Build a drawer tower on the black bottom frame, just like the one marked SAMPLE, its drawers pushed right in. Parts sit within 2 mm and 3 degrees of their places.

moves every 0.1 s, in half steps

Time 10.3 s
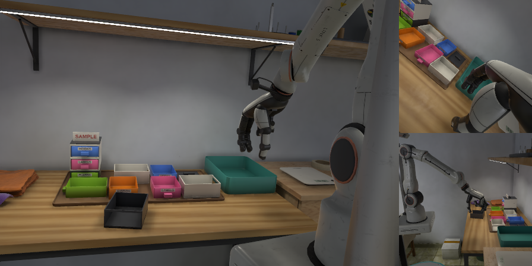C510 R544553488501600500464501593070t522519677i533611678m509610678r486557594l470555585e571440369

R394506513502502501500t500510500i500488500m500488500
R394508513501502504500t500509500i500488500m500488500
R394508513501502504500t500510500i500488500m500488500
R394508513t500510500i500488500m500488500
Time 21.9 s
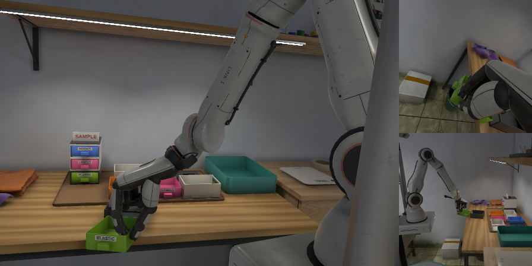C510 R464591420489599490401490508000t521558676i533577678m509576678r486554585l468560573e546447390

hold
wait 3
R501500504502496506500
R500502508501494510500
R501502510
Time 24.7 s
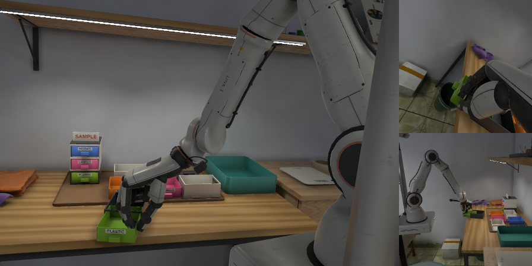C510 R465595438486599501401486493000t521558676i533577678m509576678r486554585l468560573e544451400

R502498539
R502500532
R502500522
R501500510
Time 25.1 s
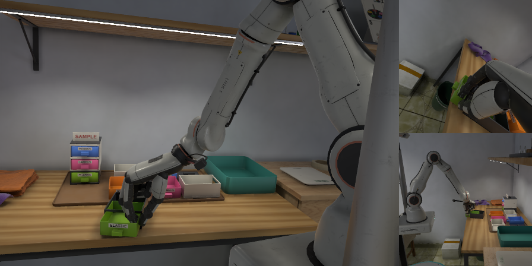C510 R465595445485599501401485493000t522558676i533577678m509576678r486554585l468560573e543453404

hold
R502500499
hold
Rt502521492i498490496m499489494r500499501
Rt501507498i499496499m500496498
Rt500499500i500501500m500501500r500501500
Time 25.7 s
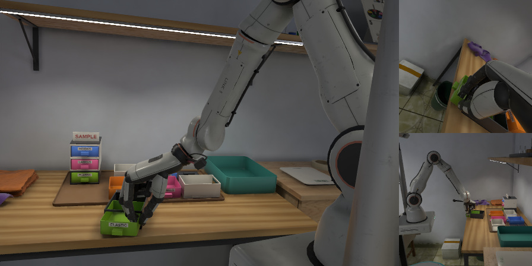C510 R465595445485599501401485493000t522558676i533577678m509576678r486553586l468560573e543453404

Rt500499500i500501500m500501500r500501499
Rt500498500i500502500m500502500
Rt500498500i500502500m500502500
Rt500494500i500505500m500506500r500500502l500499502
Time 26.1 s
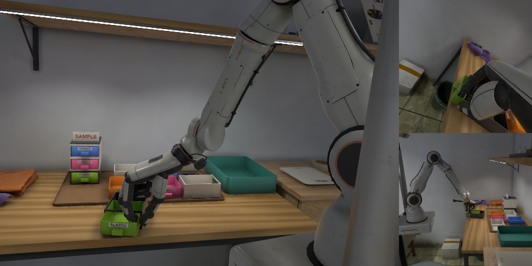C510 R465595445485599501401485493003t522555677i533580678m509579678r486554585l468560573e543453404

Rt500492500i500507500m500508500l500500504
Ri500505500r500502506l501498505
Rr500502505l502497508
Rr500502504l502496505
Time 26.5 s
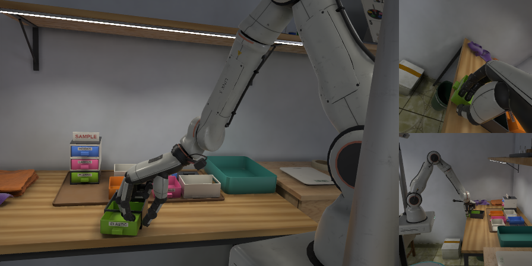C510 R465595445485599501401485493017t522547677i533586678m509586678r486556591l470557580e543453404

Rr500501502l500499503
R502494499r500501502l500500503
R501480498i501500500
R501466496500498500500
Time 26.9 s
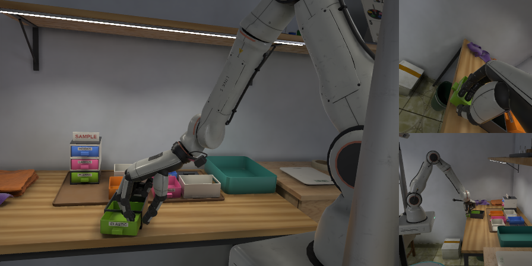C510 R465592445485599501401485493017t522547677i534586678m509586678r486557593l470556584e544452403

R499464482500494500500l501499501
R496468468500488500500
R493482448500482500500
R490496438500478500500
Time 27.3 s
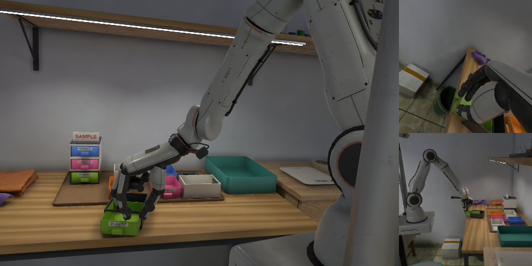C510 R464587438485599500402486485017t522547677i534586678m509586678r486557594l470555584e546449398

R489514443498478501500
R489526457498484501500
R490538478498490501500
R491544496
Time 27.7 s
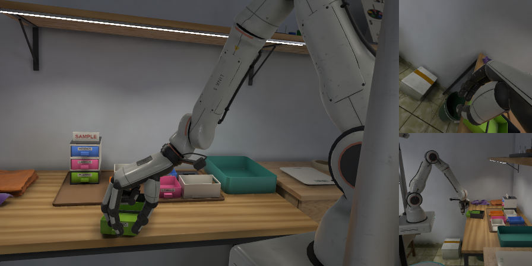C510 R461593429486599499405486473017t522547677i534586678m509586678r486557594l470555584e542451399

R493536514
R496524526
R500508539
R501502545
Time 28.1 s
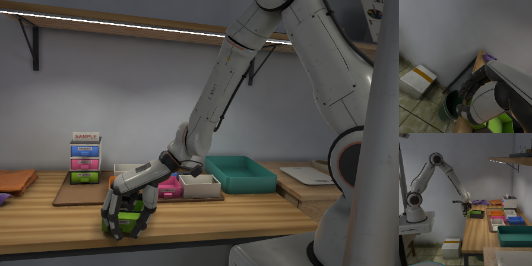C510 R459599436486599498405485472017t522547677i534586678m509586678r486557594l470555584e538456405

R501498545
R501498537
R501498527
R500498516
